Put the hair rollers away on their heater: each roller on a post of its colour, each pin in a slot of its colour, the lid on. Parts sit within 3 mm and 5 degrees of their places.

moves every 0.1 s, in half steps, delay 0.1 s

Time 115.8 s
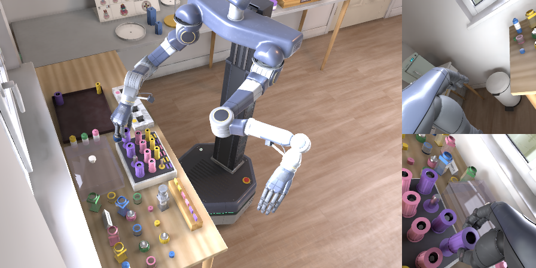C549 R434832533501600500455501411030t515525624i524569625m506570625r490543556l478542551e449814627 L578808438489598483554520582096t515512623i521394624m504394625r487393622l472396602e535773500

R500542502
R500528502
R500512502
hold
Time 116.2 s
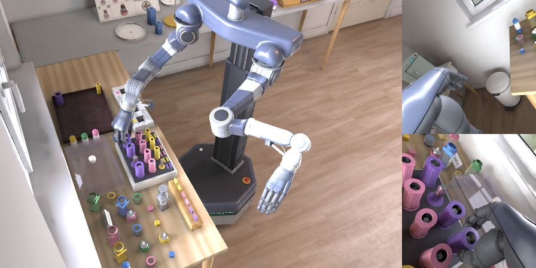C549 R434841533501600500455501411030t515524624i524569625m506570625r490543556l478542551e453817630 L578808438489598483554520582096t515512623i521394624m504394625r487393622l472396602e535773500

Rt503519495m500492498
hold
Rt501510498i499495499m500496499
Rt499500500i500499500m500500499
Rt499499500i500502500m500501500
Rt500498500i500503500m500503500
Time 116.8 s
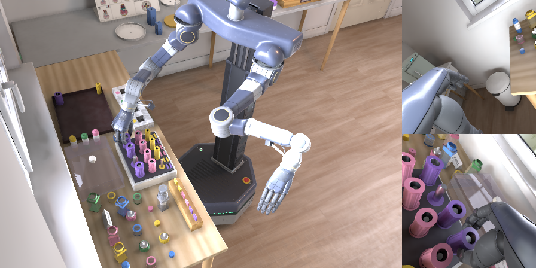C549 R434841533501600500455500411032t515524624i524570625m506570625r490543556l478542551e454817630 L578808438489598483554520582096t515512623i521394624m504394625r487393622l472396602e535773500

Rt500497500i500504500m500504500
Rt500497500m500504500
Rt500497500i500502500m500501500r500499501l500500501
Rm500501500r500498504l501498503
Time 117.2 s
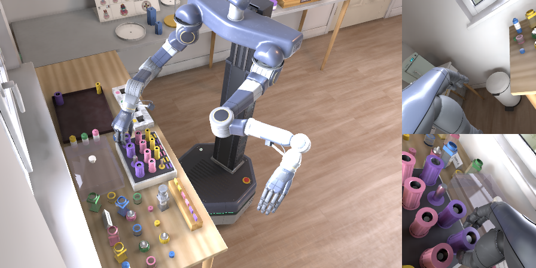C549 R434842533501600500455501411040t515520624i525574625m506575625r490543556l478542551e454817630 L578808438489598483554520582096t515512623i521394624m504394625r487393622l472396602e535773500

R500484502i499501500r500499503l501497504
R500456502r500498506l500499503
R494432513t500503500i499499500r500499507l500499506
R484420533500502500500t501509499i499495500m500497500r500499505l500500504e467472506
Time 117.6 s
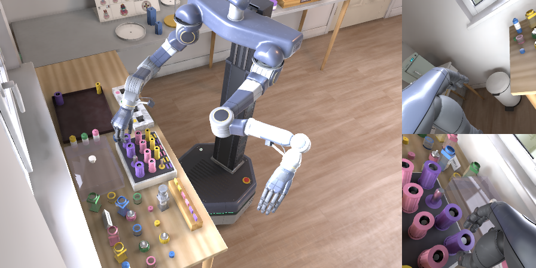C549 R434835533501600500455500411041t515519624i524575625m506575625r490541561l478540555e452816629 L578808438489598483554520582096t515512623i521394624m504394625r487393622l472396602e535773500

R472436558500504500500t500502500i500499500m500500501r500500503l501500504e481480528
R461468578500506500500t501508499i500496500m500496500r499500500l501500500e507498548
R456496591500506500500t500498500i501499500m500498500r500500501l500500501e529514560
R454512594500506500500t500504499i500497499l500500499e541520560
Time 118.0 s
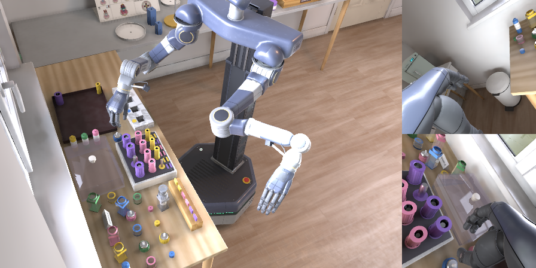C549 R427825547501600500452500412032t516526624i523571625m506573625r490540565l479539559e449813635 L578808438489598483554520582096t515512623i521394624m504394625r487393622l472396602e535773500

R454518594500506500500t499496500i500501500l500500501e546520555
R456520591502506500500i500501500e545516549
R456520591502506500500e544512541
R454520592500506500500e543510535
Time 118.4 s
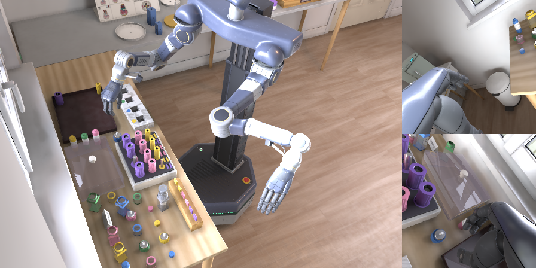C549 R417829567501600500448500415034t515523624i524571625m506572625r490540566l478539560e459817647 L578808438489598483554520582096t515512623i521394624m504394625r487393622l472396602e535773500

R454520594500508500500e538508532
R454520594502508500500e532504529
R454518592502506502500e525500524
R454518592500506502500e524504510
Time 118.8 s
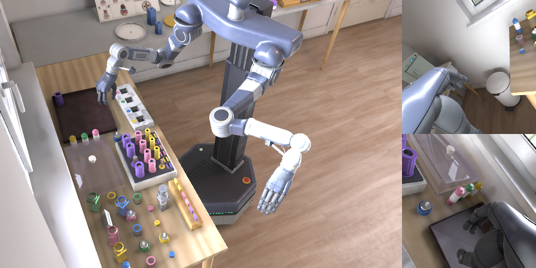C549 R407833587501600500443500418034t515522624i524571625m506572625r490540566l478539560e469819654 L578808438489598483554520582096t515512623i521394624m504394625r487393622l472396602e535773500

R454518592500506500500e521514490
R456520591500506500500e512516476
R456520591502506500500e503512473
R456520591502506500500e494504487
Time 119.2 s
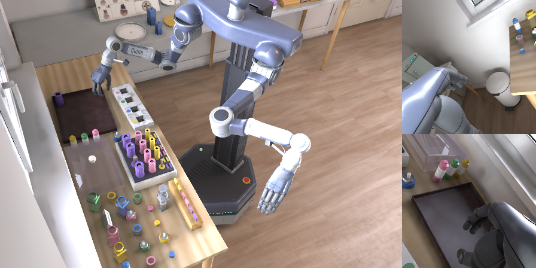C549 R396838607501600499440500420034t515522624i524571625m506572625r490540566l478539560e473822653 L578808438489598483554520582096t515512623i521394624m504394625r487393622l472396602e535773500

R456520591500508500500
R456518593500508502500e484488511
R460514582502506502500e481488506
R469512565502504502500
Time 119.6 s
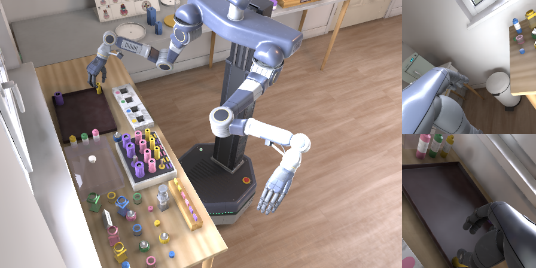C549 R386842627501600499435500424034t515522624i524571625m506572625r490540566l478539560e471821653 L578808438489598483554520582096t515512623i521394624m504394625r487393622l472396602e535773500

R481508540
R493502518500502500500
hold
hold
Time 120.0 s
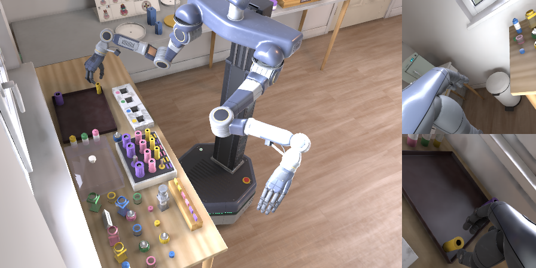C549 R382844634501600500434500425034t515522624i524571625m506572625r490540566l478539560e468819654 L578808438489598483554520582096t515512623i521394624m504394625r487393622l472396602e535773500

R502520500
R500542502
R500548502
R500542502
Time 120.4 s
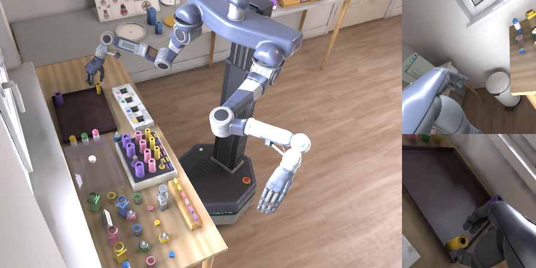C549 R382850634501600500434500425034t515522624i524571625m506572625r490540566l478539560e469820653 L578808438489598483554520582096t515512623i521394624m504394625r487393622l472396602e535773500

R502524502
hold
hold
Rt500503500i500497500m500496500
Rt500511500i500489500m500489500
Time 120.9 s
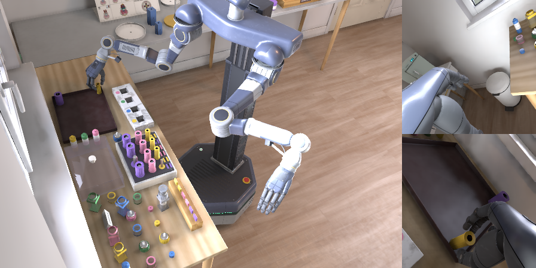C549 R382854635501600500434500425034t515522624i524571625m506572625r490540566l478539560e471821652 L578808438489598483554520582096t515512623i521394624m504394625r487393622l472396602e535773500

Ri500489500m500489500
Rt500509500i500495500m500495500
Rt500498500
R502500500t501506498i499496498m500497498r500500499l500500499
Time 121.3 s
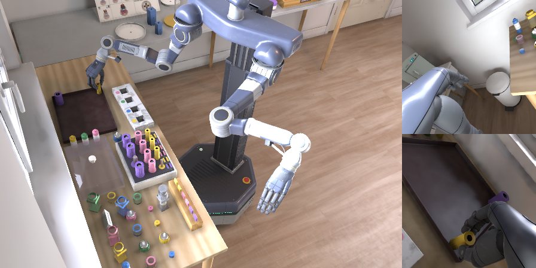C549 R382854635501600500434500425019t515529624i524563626m506563625r490540566l478539560e471821652 L578808438489598483554520582096t515512623i521394624m504394625r487393622l472396602e535773500

Rt502513496i498491497m499493497r500500497l501500497
Rt502520494i498490497m499491497
R502494502r500500497l501501497
R502470502i499490497r500500497l501500497
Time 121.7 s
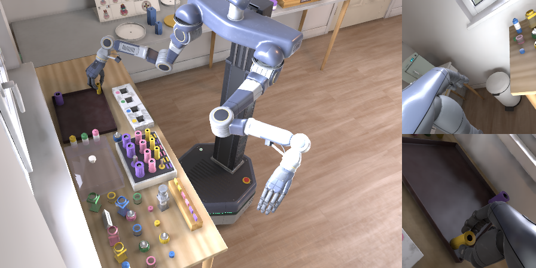C549 R382854634501600500434500425017t515530624i524562625m506561624r490540564l479539558e471821652 L578808438489598483554520582096t515512623i521394624m504394625r487393622l472396602e535773500

R502440500i499489497
R510416488500498500500r500500497l500500498
R518406476500496500500r500500497l500500498e482484515
R531414460500494500500e488490510
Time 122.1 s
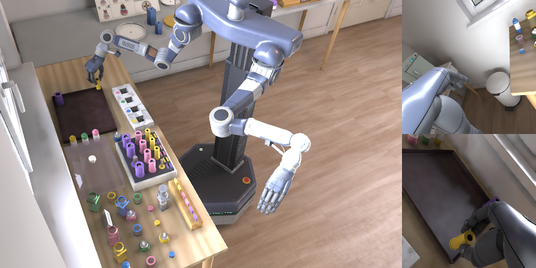C549 R383843633501600500435500424016t515531624i525562625m506561625r490540561l479539555e469819654 L578808438489598483554520582096t515512623i521394624m504394625r487393622l472396602e535773500

R545428443500492500500r500501497l500501498e494498499
R554448429500490500500
R559466420500488498500
R562478416500488498500
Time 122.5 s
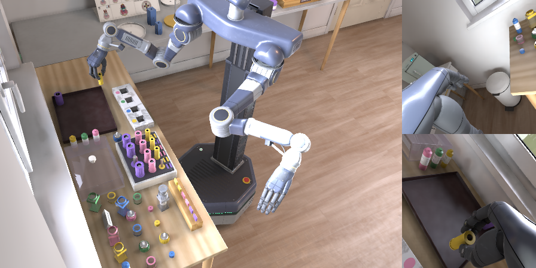C549 R392827622500600501439500421016t515531624i525562626m506561625r490541557l479540552e467819654 L578808438489598483554520582096t515512623i521394624m504394625r487393622l472396602e535773500

R562484416498488500500r499501499l500501499
R564488415498488500500
R564488417500488500500e505510481
R562488418500486498500i497489496r500502499e499504484
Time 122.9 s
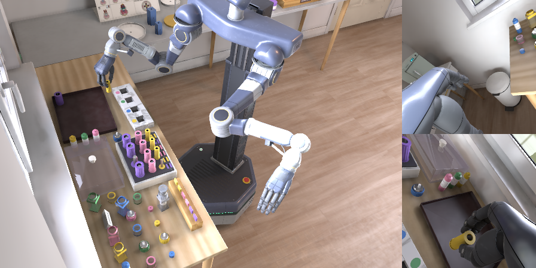C549 R405824603500600500446500416016t515531624i525562626m506561625r490542556l478541551e470822648 L578808438489598483554520582096t515512623i521394624m504394625r487393622l472396602e535773500

R562488418500486498500e496504480
R564488415500488500500e492504477
R562488416498488500500e486502476
R562488416498488498500e479498475
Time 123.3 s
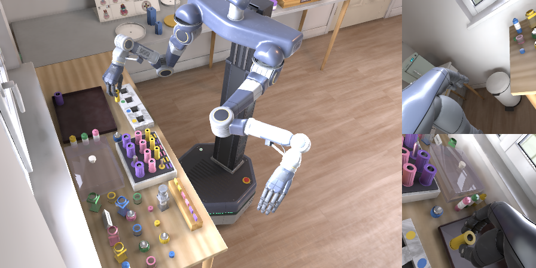C549 R419821584500600501455501411016t515531624i524562625m505561625r490543556l478542551e469823643 L578808438489598483554520582096t515512623i521394624m504394625r487393622l472396602e535773500

R562488418500488500500e473494474
R562486418500488500500e468490471
R562486416498488500500e465486466
R564488415498488500500e462484458
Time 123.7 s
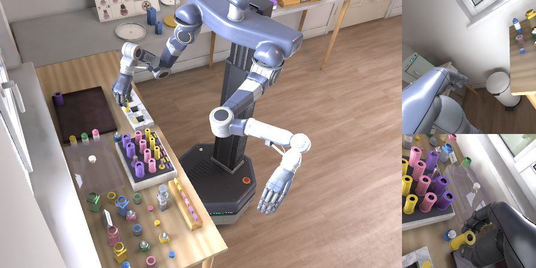C549 R432819565500600501463501407016t515531624i524562625m505561625r490543556l478542551e464822638 L578808438489598483554520582096t515512623i521394624m504394625r487393622l472396602e535773500

R562488418498488500500e459482453
R562488418500488500500
R562488418500488498500
R562488418498488498500
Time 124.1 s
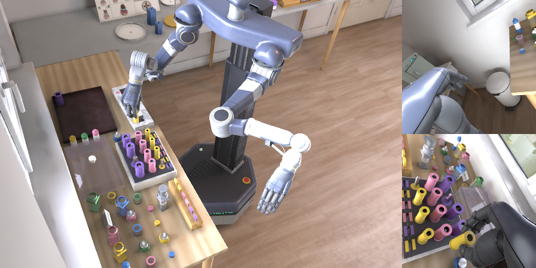C549 R446816546500600501472501404016t515531624i524562625m505561625r490543556l478542551e455818627 L578808438489598483554520582096t515512623i521394624m504394625r487393622l472396602e535773500

R562486418498488500500
R562486416498486500500
R562488416498486500500e482464424
R562488418498488500500e490462423
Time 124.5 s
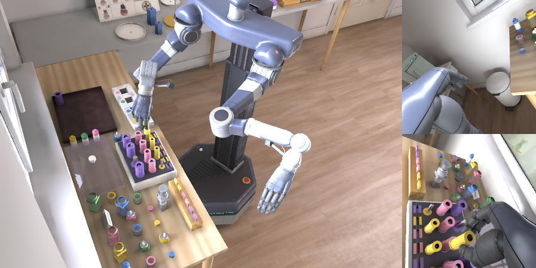C549 R458814530500600501480501402016t515531624i524562625m505561625r490543556l478542551e449812611 L578808438489598483554520582096t515512623i521394624m504394625r487393622l472396602e535773500

R561494420500488500500e501466425
R556518427498490500500e514484443
R546544441498492498500e521502468
R528556466498494498500
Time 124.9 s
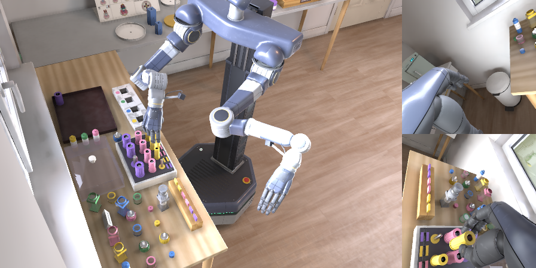C549 R472814509500600501490501400016t515531624i524562625m505561625r490543556l478542551e449805595 L578808438489598483554520582096t515512623i521394624m504394625r487393622l472396602e535773500

R510552488t501518494
R500534502
hold
hold
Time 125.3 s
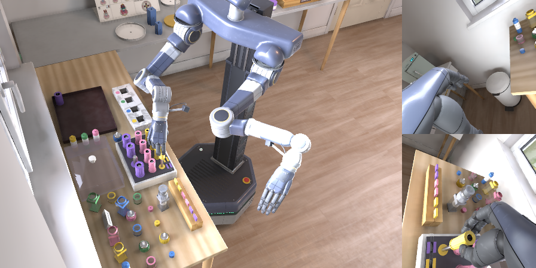C549 R476824504501600500493500400016t514531624i524562625m505561625r490543556l478542551e452808595 L578808438489598483554520582096t515512623i521394624m504394625r487393622l472396602e535773500

hold
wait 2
R497498505
hold
hold
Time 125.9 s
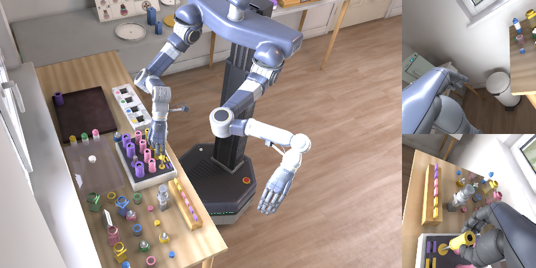C549 R476824504501600500493500400016t514531624i524562625m505561625r490543556l478542551e452809596 L578808438489598483554520582096t515512623i521394624m504394625r487393622l472396602e535773500

hold
R499512504
R497526505498500498500
R499530504
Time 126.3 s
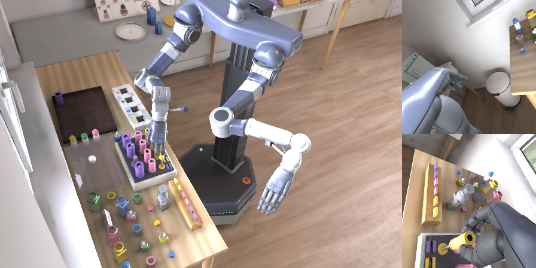C549 R476825505501600500493500400016t514531624i524562625m505561625r490543556l478542551e452809597 L578808438489598483554520582096t515512623i521394624m504394625r487393622l472396602e535773500

R501532504
R501540504
R498548502
R500546502
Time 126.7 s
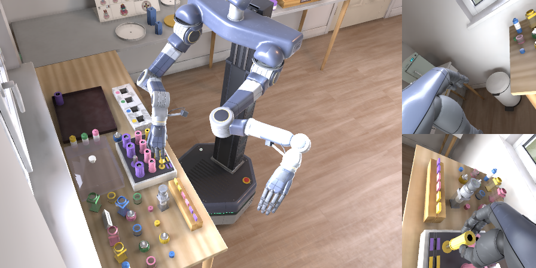C549 R476833505501600499493499400016t514531624i524562625m505561625r490543556l478542551e455813600 L578808438489598483554520582096t515512623i521394624m504394625r487393622l472396602e535773500

R500534502
R498518502
hold
hold
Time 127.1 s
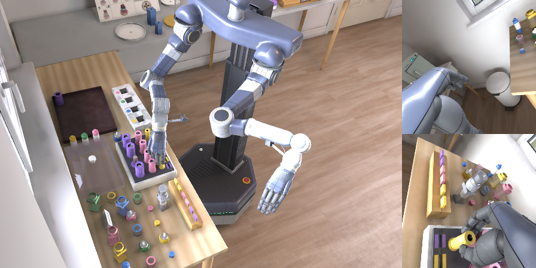C549 R476841505501600499493499400016t514531624i524562625m505561625r490543556l478542551e458816603 L578808438489598483554520582096t515512623i521394624m504394625r487393622l472396602e535773500

Rt501514496i498492498m501495498
Rt500505499i499497499m500498499
Rt500499500i500501500m500501500
Rt500498500i500502500m499502500
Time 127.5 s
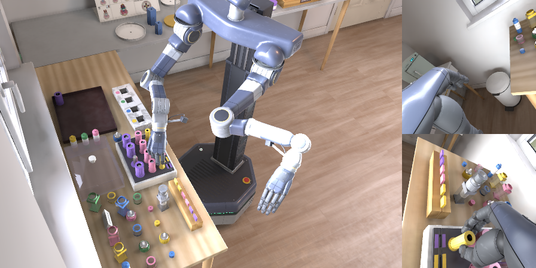C549 R475841505501600499493499400017t514530624i523563626m506561625r490543556l478542551e458816603 L578808438489598483554520582096t515512623i521394624m504394625r487393622l472396602e535773500

Rt500497500i500503500m500503500
Rt500496500i500504500m500504500
Rt500497500
Rm500503500r500498504l500500503
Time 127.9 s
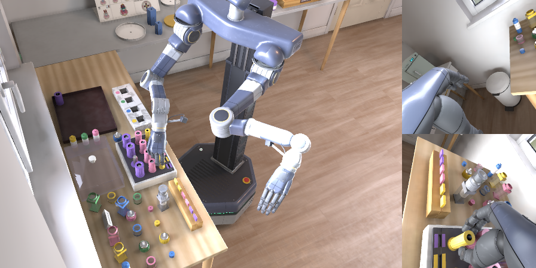C549 R475841505501600499493499400025t514526624i524567626m506565625r490543556l478542551e457816603 L578808438489598483554520582096t515512623i521394624m504394625r487393622l472396602e535773500

Rt501500500l500499503
Rt501500500m501502500r500498507l501498506
R501494504r500500504l500499503
R501470504r500500504l500500503e486486492
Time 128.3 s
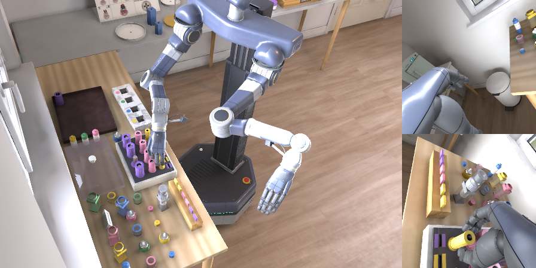C549 R475841505501600499493499400028t515526624i524568626m506568625r490541561l478540556e457816603 L578808438489598483554520582096t515512623i521394624m504394625r487393622l472396602e535773500

R493444507498502500500t500496500i500504500m500504500r500500502l500500502e477478486
R472438523500510500500t500490500i500510500m500510500r500500502
R445448543500520500500r500500502
R427472558500526500500l501500501
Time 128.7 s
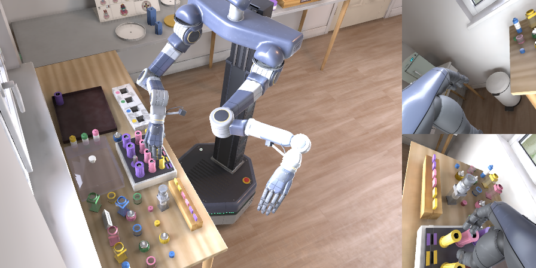C549 R471830508501600499487499401040t515520624i524574626m506575625r490541564l478540558e454813602 L578808438489598483554520582096t515512623i521394624m504394625r487393622l472396602e535773500

R418496566500528500500r500499501
R417506568500528500500r500499501
R416506566502528500500l500499501e510516553
R416506566502530500500e509512549
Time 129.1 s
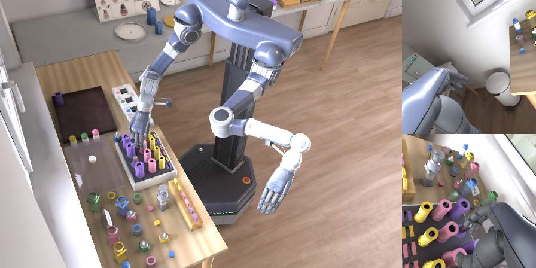C549 R453829522501600498467499406048t515516624i524578626m506578625r490540566l479540559e455818613 L578808438489598483554520582096t515512623i521394624m504394625r487393622l472396602e535773500

R416506566502530502500e512512545
R416508566502530500500e515512538
R416506566500530500500e514510534
R416506566500528500500e512508530
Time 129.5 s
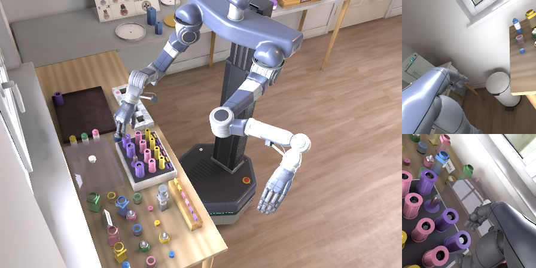C549 R435831536501600499446500416048t515516624i524578626m506578625r490540566l478539560e458820624 L578808438489598483554520582096t515512623i521394624m504394625r487393622l472396602e535773500

R416506566500528502500e509504525
R416506566502530502500e504500522
R416506566502530500500e501498518
R416506566500530500500e497496517
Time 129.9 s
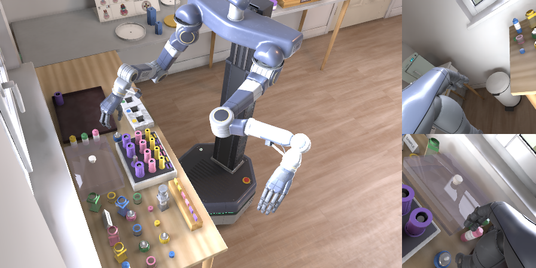C549 R416832550501600499429500430048t515516624i524578626m506578625r490540566l478539560e461822630 L578808438489598483554520582096t515512623i521394624m504394625r487393622l472396602e535773500

R416506566500530502500
R416506566500530502500
R416506564500530500500
R416506564500530500500
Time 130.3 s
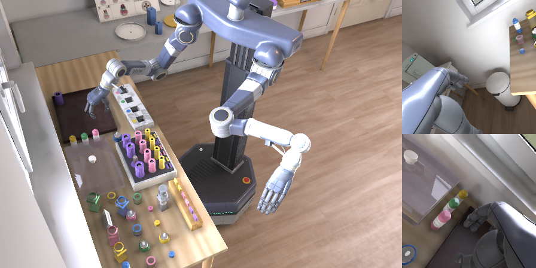C549 R398834565500600499415500448048t515516624i524578626m506578625r490540566l478539560e461821634 L578808438489598483554520582096t515512623i521394624m504394625r487393622l472396602e535773500

R416504566500528502500e476482513
R418504566502528502500
R418506566500530500500
R416506566500530500500
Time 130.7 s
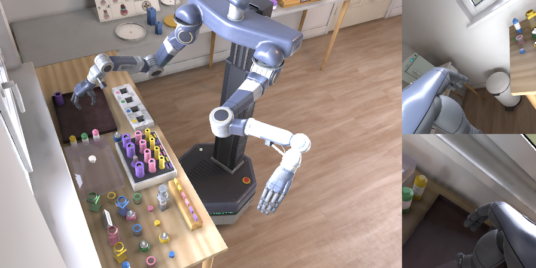C549 R381835577500600499406500465048t515516624i524578626m506578625r490540566l478539560e456818636 L578808438489598483554520582096t515512623i521394624m504394625r487393622l472396602e535773500

R416506566500530502500
R418504564500530502500e464470504
R418504564500530502500e460464503
R418504566502530502500
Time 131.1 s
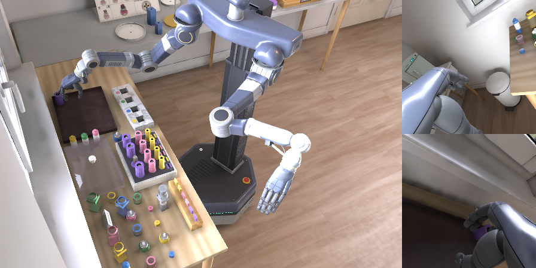C549 R360837593501600499401501490048t515516624i524578626m506578625r490540566l478539560e449813637 L578808438489598483554520582096t515512623i521394624m504394625r487393622l472396602e535773500

R418506564500528500500
R418506564500528500500
R426508560500528502500
R447522542500520502500
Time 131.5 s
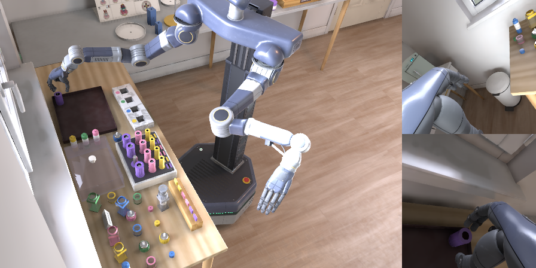C549 R342839607501600499401501512048t515516624i524578626m506578625r490540566l478539560e440803635 L578808438489598483554520582096t515512623i521394624m504394625r487393622l472396602e535773500

R472534523502510502500
R492524510502504502500
hold
hold
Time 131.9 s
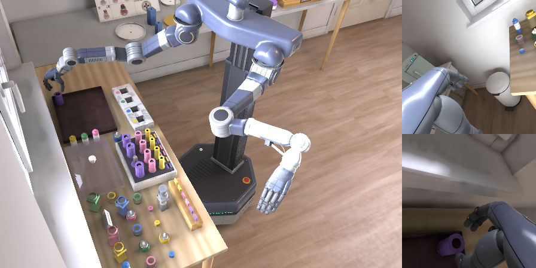C549 R336844612501600500402501519048t515516624i524578626m506578625r490540566l478539560e436798633 L577808438489598483554520582096t515512623i521394624m504394625r487393622l472396602e535773500

R502498500
hold
hold
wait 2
R506498499
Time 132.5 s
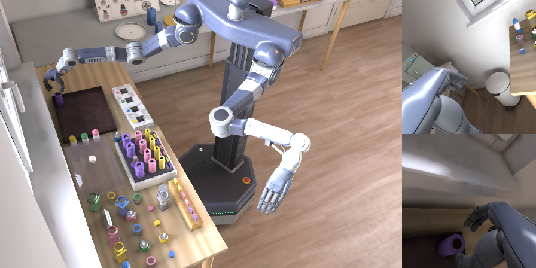C549 R336844612501600500402501519048t515516624i524578626m506578625r490540566l478539560e436798633 L578808438489598483554520582096t515512623i521394624m504394625r487393622l472396602e535773500

hold
hold
R502496502
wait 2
R502520500
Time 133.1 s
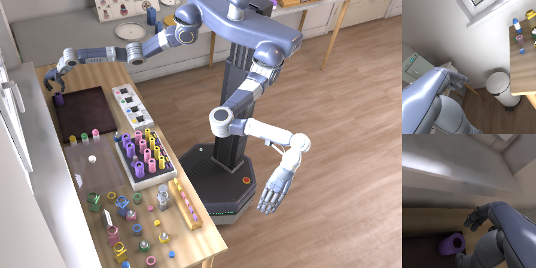C549 R336844611501600500402501519048t515516624i524578626m506578625r490540566l478539560e436799633 L578808438489598483554520582096t515512623i521394624m504394625r487393622l472396602e535773500

R504542497
R504548497
R502540500
R502524502
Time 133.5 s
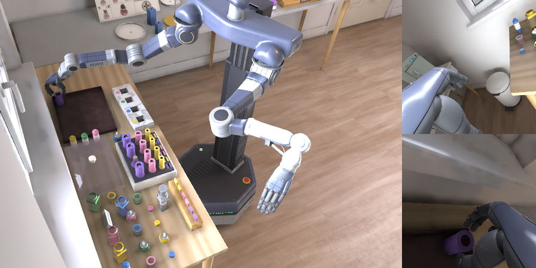C549 R336852611501600500402501519048t515516624i524578626m506578625r490540566l478539560e437800631 L578808438489598483554520582096t515512623i521394624m504394625r487393622l472396602e535773500

hold
hold
Rt500504500i500495500m500496500
Rt500512500i500488500m500488500
R502498500
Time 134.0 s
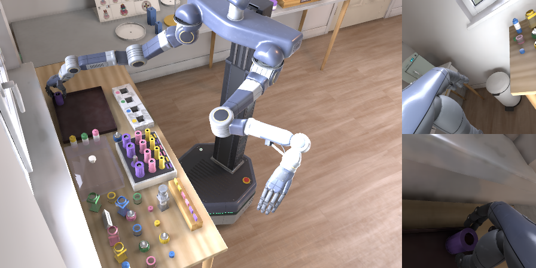C549 R336854611501600500402501519046t515516624i524577626m506578625r490540566l478539560e437800631 L578808438489598483554520582096t515512623i521394624m504394625r487393622l472396602e535773500

Rt501505499i500497499m500498499r500500499l500500499
Rt501511497i499496498m500498498r500500497l501501498
Rt502519495i499492497m499494497l501500497
R504492501i499490498m499492498r500500497l501501497
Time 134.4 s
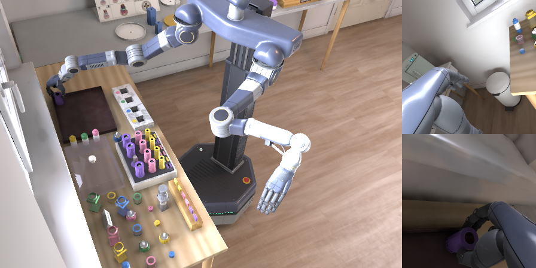C549 R336854611501600500402501519033t515523624i524571625m507571625r490540565l479539559e437800631 L578808438489598483554520582096t515512623i521394624m504394625r487393622l472396602e535773500

R504468499t502517496i499489498m500491498r500500497
R508440497t502518496r500500497l501500498e497492515
R523420480500494500500r500500497l500500498
R542420464500486500500r500500497l500500498
